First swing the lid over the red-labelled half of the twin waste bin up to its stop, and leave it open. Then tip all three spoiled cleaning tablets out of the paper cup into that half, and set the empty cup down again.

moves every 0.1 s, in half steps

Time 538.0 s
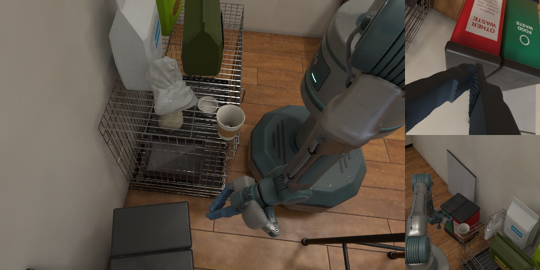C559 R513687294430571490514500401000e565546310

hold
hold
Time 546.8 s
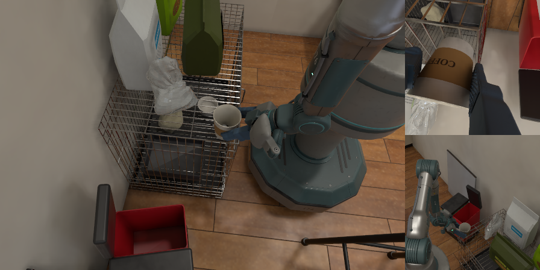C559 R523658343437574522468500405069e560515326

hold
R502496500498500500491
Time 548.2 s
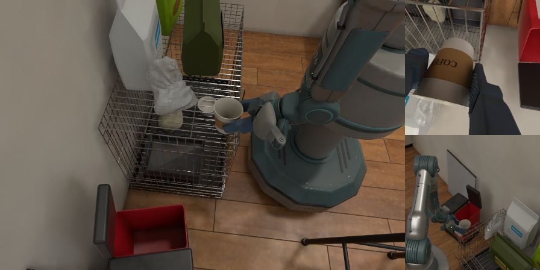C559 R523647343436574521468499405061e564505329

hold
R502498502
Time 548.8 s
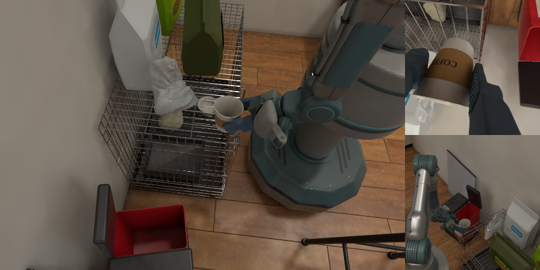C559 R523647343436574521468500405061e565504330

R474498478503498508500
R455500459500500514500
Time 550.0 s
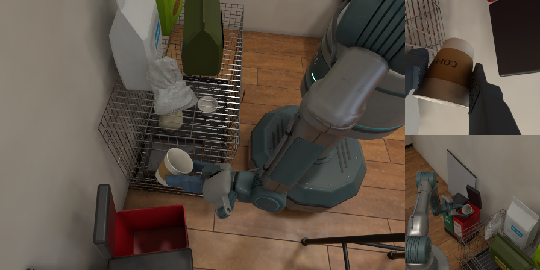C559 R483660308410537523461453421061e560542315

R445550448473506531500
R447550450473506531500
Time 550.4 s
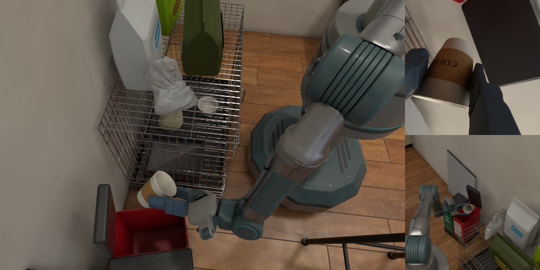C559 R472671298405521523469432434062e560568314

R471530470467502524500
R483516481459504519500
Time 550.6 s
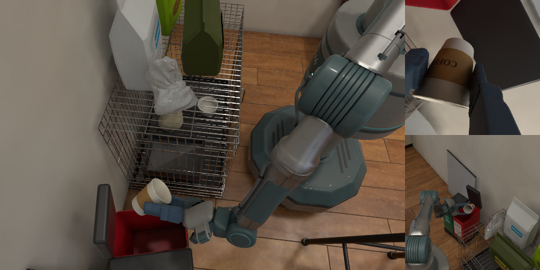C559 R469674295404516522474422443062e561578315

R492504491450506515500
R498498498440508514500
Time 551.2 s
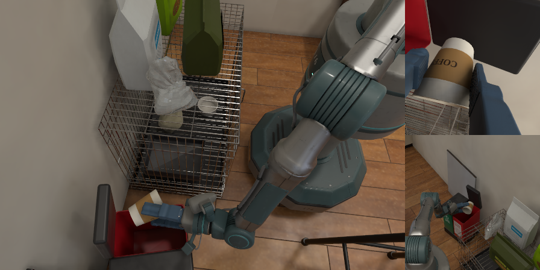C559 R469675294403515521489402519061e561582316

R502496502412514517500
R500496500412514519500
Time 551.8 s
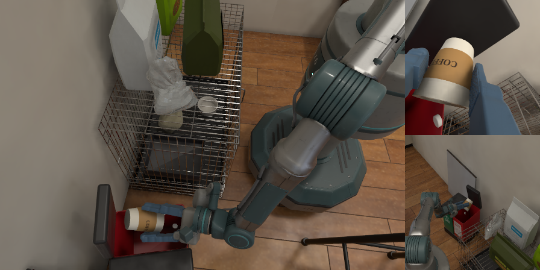C559 R469675294403516521513458590061e561581316

R502496500445510511500
R500496500463506508500
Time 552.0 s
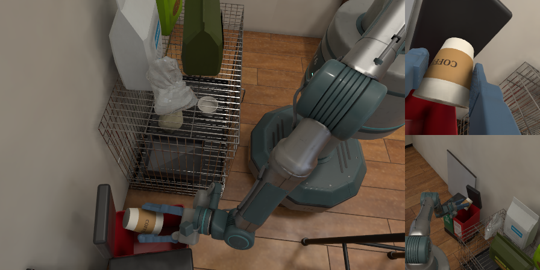C559 R469675294404516521517475595061e561581316

R500496502482502503500
hold
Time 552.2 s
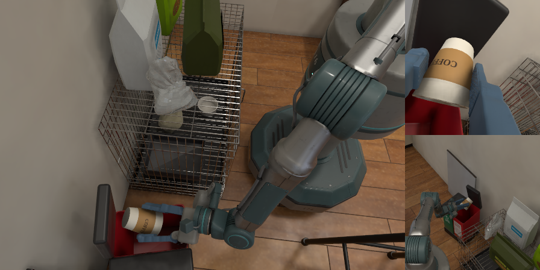C559 R468674294404516521518479596061e561581316

hold
hold
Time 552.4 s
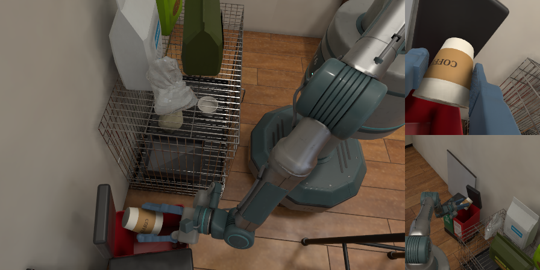C559 R468675294404516521517479596061e561581316

hold
hold
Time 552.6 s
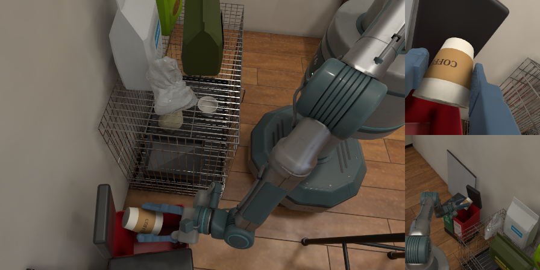C559 R468675294404516521517479596061e561581316

R502496502530496495500
R502496502563490487500
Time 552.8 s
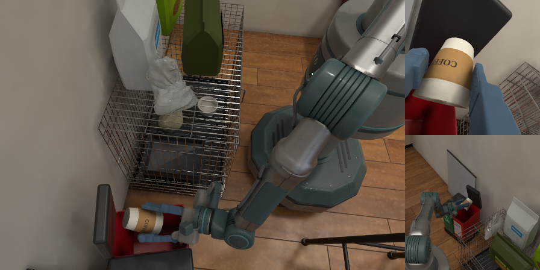C559 R469675294404516521515465592061e561581316

R502498500584486482500
R500496500590484481500
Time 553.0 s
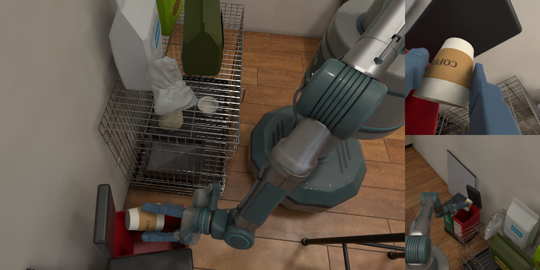C559 R469675294404516521506437577061e561581316

R502496502594484480500
R502496502594484482500
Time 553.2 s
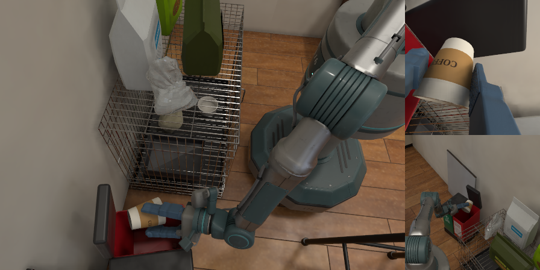C559 R469675294404516521497414551061e561581316

R502496500594484482500
R500496502594484480500
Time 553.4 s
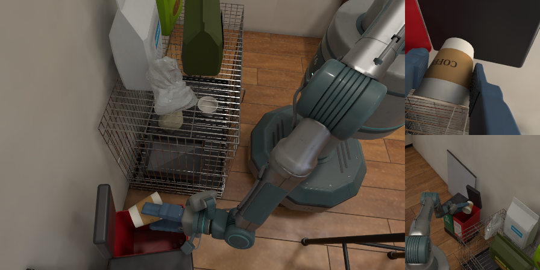C559 R469675294403516521488402518061e561581316

R500496502596486480500
R500496502594486482500
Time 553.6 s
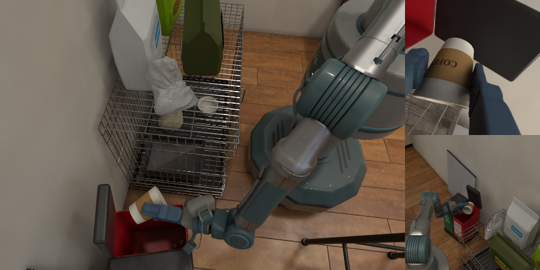C559 R468675294404516522481403483061e561581316

R502498500586486483500
R502494502576486483500
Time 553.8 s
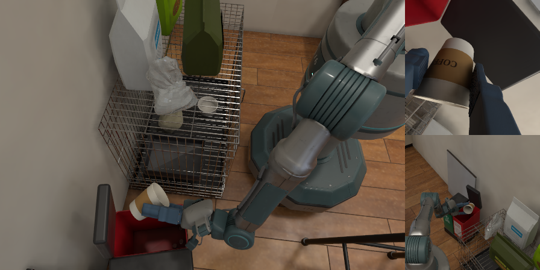C559 R468675294403515521477411460061e561582316

R512478510558488480500
R524456522541492479500
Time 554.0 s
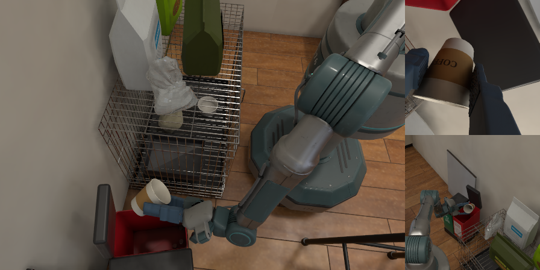C559 R470672295404518520473427437061e561578315

R536434533530494475500
R545422541526494471500
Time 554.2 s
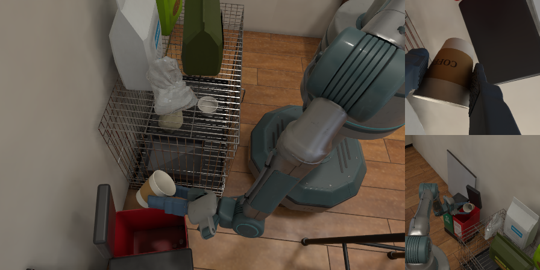C559 R474665299405525520468438429061e559565314

R553416548521494468500
R558424555519496468500
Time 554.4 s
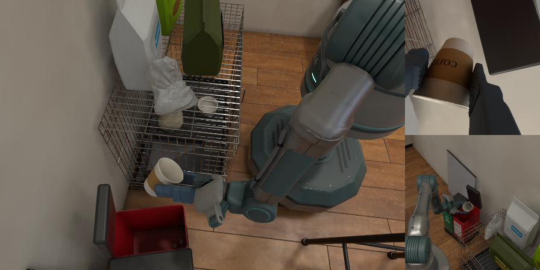C559 R480657304408535520464447423061e559548314

R565436560519494466500
R572450565521494466500
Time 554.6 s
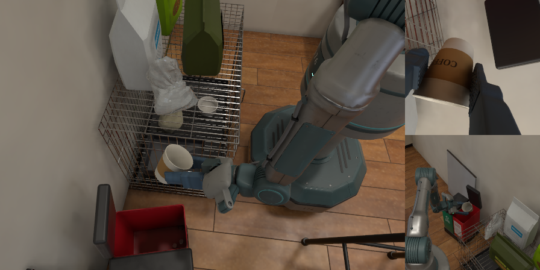C559 R487651310412544520460458419061e560534317

R577464570519492466500
R581480574519492466500
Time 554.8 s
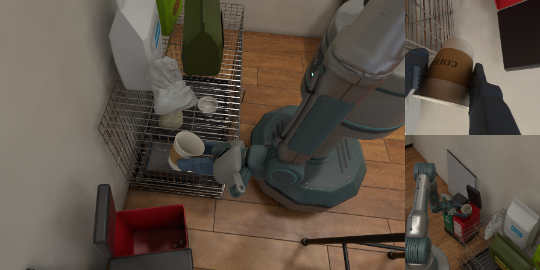C559 R495648317418553520459468415061e562523319

R584494577519490466500
R584502577519488468500
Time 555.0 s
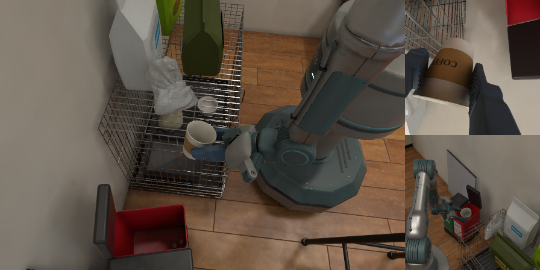C559 R504648325423561520460479411061e563516322

R584504577519486468500
R583504573517486469500
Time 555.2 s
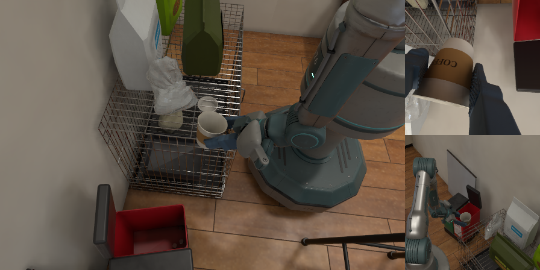C559 R512648333429568521463490407061e564511325

R572512565514488475500
R560522553509492482500
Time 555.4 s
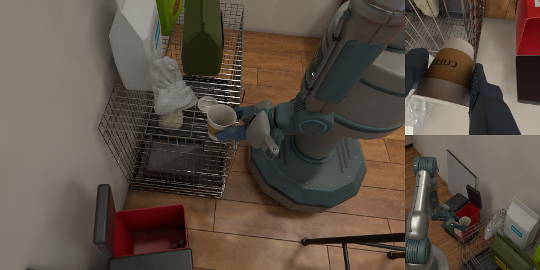C559 R520650339434572521467497406061e563508327

R543532537504496489500
R529532526
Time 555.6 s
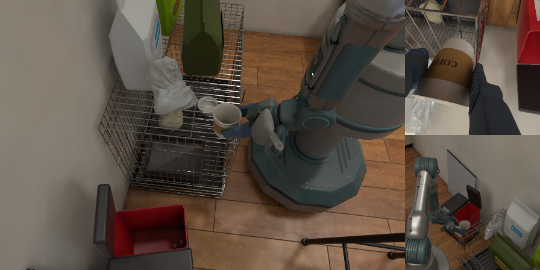C559 R523654342436574520468499405061e562510327

R515530516
R507522507
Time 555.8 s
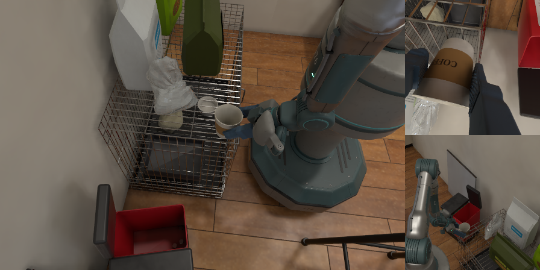C559 R525657344436574521468499405061e561514326

R502510502502502500500
hold
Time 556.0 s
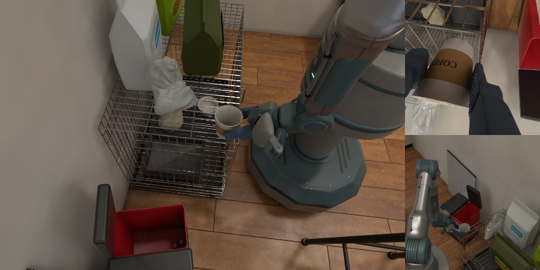C559 R525658344436574522468500405061e561515325

R500498502500500500500
hold
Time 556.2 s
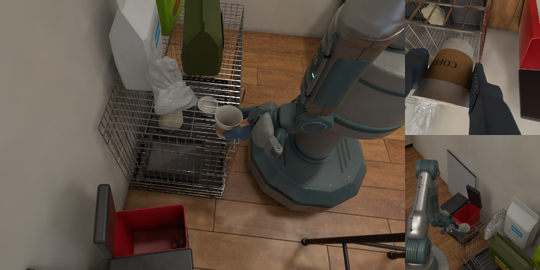C559 R525658344436574522468500405061e561515325

hold
R500498498500500500517
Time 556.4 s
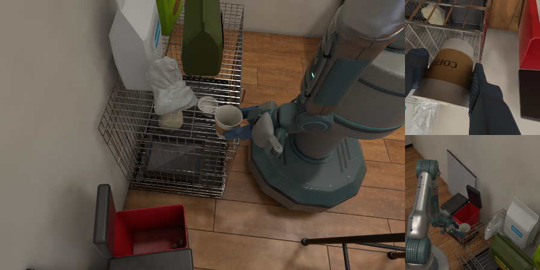C559 R525658344436574522468500405061e561515325

R499498494500500500529
R498498490
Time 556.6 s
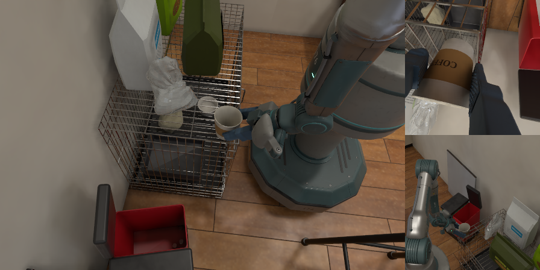C559 R524658343436574522468500405067e561515325

R498498490
hold
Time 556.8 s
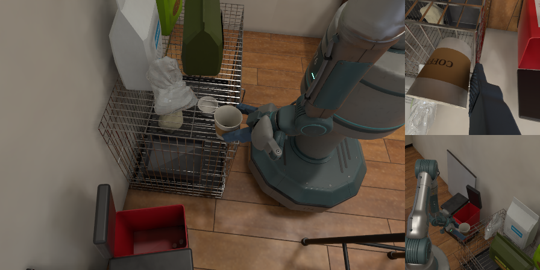C559 R524658342436574522468500405090e561515324

R504494499
R521482494
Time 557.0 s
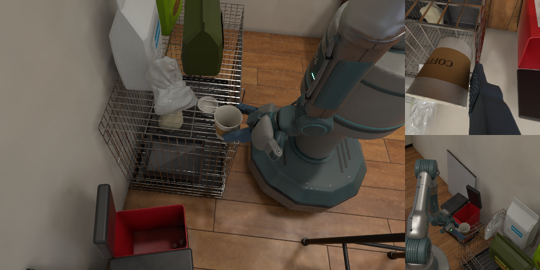C559 R524658342436574522468500405090e561515324

R540468487
R554458483
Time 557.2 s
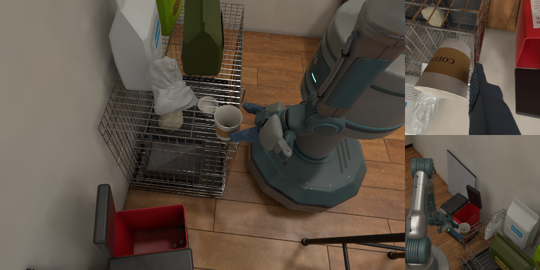C559 R529654340436574522468500405090e565512323

R562456482
R571456478
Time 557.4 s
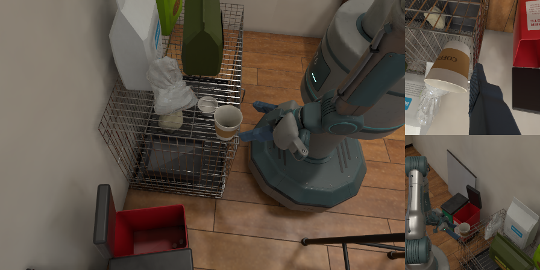C559 R536649338436574521468500405090e572508320

R577458477
R566466481
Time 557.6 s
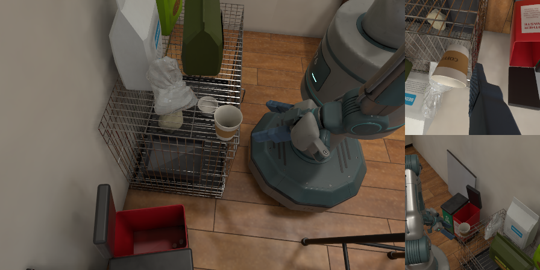C559 R544645335436574521468500405090e581503317

R548476486
R525488492
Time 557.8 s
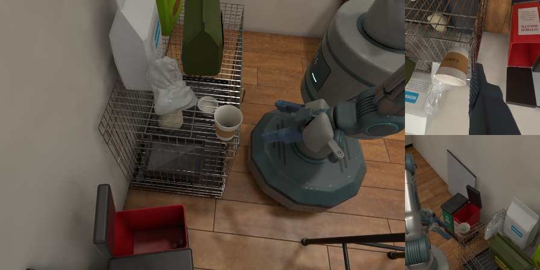C559 R549643333436574521468500405090e587501316

hold
R500498502
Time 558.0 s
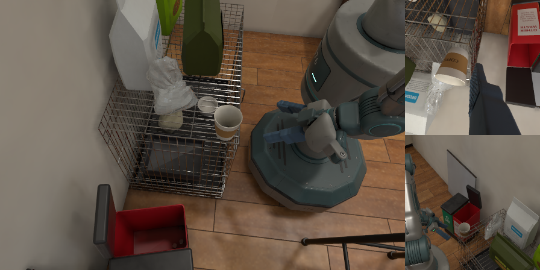C559 R549643333436574522468500405090e588500315

hold
hold
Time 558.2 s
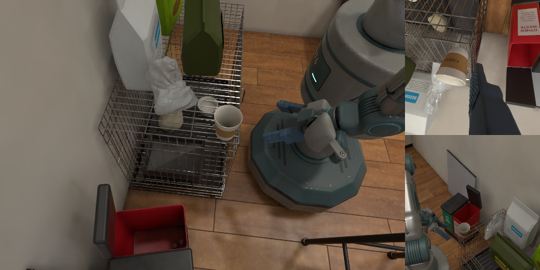C559 R549643333436574522468500405090e588500315

hold
hold
